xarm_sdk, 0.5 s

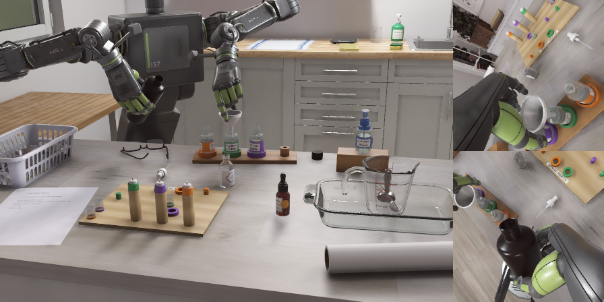R 378 -199 182, -45 68 -58, 71 -12 -69, 48, tips 16 16 124, 22 79 125, 4 80 126, -13 76 122, -28 72 109. L 517 -15 137, 19 19 -96, -70 71 0, 54, tips 15 0 125, 15 -94 126, 6 -43 74, -10 -40 66, -21 -39 60. Base. Camera 1732 -747 512, -81 48 -32, 52 86 -3
right.set_servo_cartesian([378.4, -199.3, 182.4, -129.9, -25.3, 53.4])
right.set_gripper_position(426)
right.move_thumb(16.2, 16.2, 124.2)
right.move_index(22.2, 78.7, 125.5)
right.move_middle(4.3, 79.9, 126.1)
right.move_ring(-12.9, 76.3, 121.9)
right.move_little(-27.8, 72.3, 109.4)
left.set_servo_cartesian([517.5, -14.9, 137.2, -180.0, 15.4, -135.6])
left.set_gripper_position(474)
left.move_thumb(15.3, 0.2, 124.5)
left.move_index(14.8, -93.7, 125.7)
left.move_middle(6.4, -43.1, 73.7)
left.move_ring(-9.7, -39.9, 65.8)
left.move_little(-21.0, -38.9, 59.8)
base.move(0.0, 0.0, 0.0)

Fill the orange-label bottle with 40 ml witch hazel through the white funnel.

right.set_servo_cartesian([378.6, -199.3, 182.7, -129.8, -25.2, 53.4])
right.set_gripper_position(298)
right.move_thumb(20.8, 67.9, 103.1)
right.move_index(20.6, 48.7, 117.4)
right.move_middle(4.7, 60.9, 121.3)
right.move_ring(-12.4, 69.6, 120.9)
right.move_little(-27.7, 72.1, 109.4)
left.set_servo_cartesian([517.6, -15.3, 137.5, -179.9, 15.5, -134.8])
left.set_gripper_position(382)
left.move_thumb(14.8, -6.8, 124.5)
left.move_index(14.8, -88.2, 125.7)
left.move_middle(6.4, -43.1, 73.8)
left.move_ring(-9.8, -39.9, 65.7)
left.move_little(-20.8, -38.8, 59.9)
base.move(0.0, 0.1, 0.0)
